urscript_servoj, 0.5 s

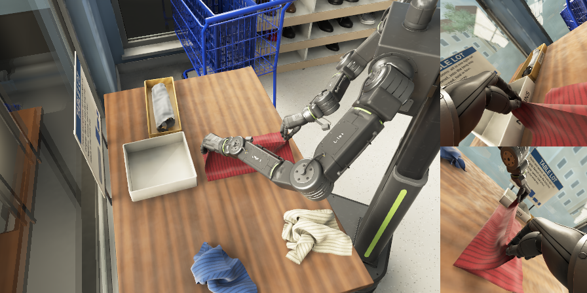R joints 25 16 -83 113 -16 -72 61, 342 102 899, 19 12 -97, 85 48 23, 0, tips 11 33 106, 15 45 106, 3 41 107, -11 38 102, -23 39 92. L joints 29 54 -55 90 6 -18 58, 583 280 910, 40 -11 -91, -88 21 -42, 0, tips 13 -35 104, 18 -41 105, 1 -40 107, -11 -38 103, -24 -40 92. Torso joints 842. Base. Camera 128 1064 1906, 31 -60 -74, -90 -43 -3
servoj([0.4344, 0.2819, -1.4454, 1.9705, -0.2721, -1.2502, 1.0615]) # right
rq_move(255) # right
set_thumb([0.011, 0.033, 0.106]) # right
set_index([0.015, 0.045, 0.106]) # right
set_middle([0.003, 0.041, 0.107]) # right
set_ring([-0.011, 0.038, 0.102]) # right
set_little([-0.023, 0.039, 0.092]) # right
servoj([0.4986, 0.9472, -0.9541, 1.5700, 0.1089, -0.3139, 1.0119]) # left
rq_move(255) # left
set_thumb([0.013, -0.035, 0.104]) # left
set_index([0.018, -0.041, 0.105]) # left
set_middle([0.001, -0.040, 0.107]) # left
set_ring([-0.011, -0.038, 0.103]) # left
set_little([-0.024, -0.040, 0.092]) # left
set_torso([0.842])
set_base([0.000, 0.000, 0.0000])

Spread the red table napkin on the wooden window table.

servoj([0.3879, 0.3208, -1.3868, 1.9121, -0.3403, -1.2788, 1.1730]) # right
set_thumb([0.015, 0.058, 0.096]) # right
set_index([0.017, 0.029, 0.100]) # right
set_middle([0.004, 0.033, 0.103]) # right
servoj([0.5388, 0.7416, -0.9557, 1.4028, 0.0051, -0.3514, 1.0191]) # left
set_thumb([0.015, -0.052, 0.096]) # left
set_index([0.016, -0.031, 0.100]) # left
set_middle([0.004, -0.032, 0.102]) # left
set_ring([-0.011, -0.038, 0.102]) # left
set_little([-0.023, -0.040, 0.092]) # left
set_base([0.000, 0.000, -0.0004])
